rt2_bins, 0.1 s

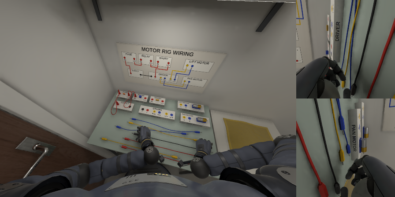R 242 -355 26, -6 -71 -71, 100 -9 0, 8, tips 18 30 106, 18 64 108, 6 43 74, -10 40 66, -22 39 60. L 351 50 26, 30 64 -70, -90 43 0, 9, tips 17 -30 107, 18 -64 108, 7 -44 74, -10 -40 66, -21 -39 60. Base. Camera 126 -3 676, 62 -2 -78, -4 -100 0

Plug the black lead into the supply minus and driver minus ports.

0 129 128 122 128 128 128 243 128 131 128 129 125 128 128 128 128 128 128 128 128 128 128 129 127 122 127 128 127 241 128 124 128 128 131 128 128 128 128 128 128 128 128 128 128 128 128 128
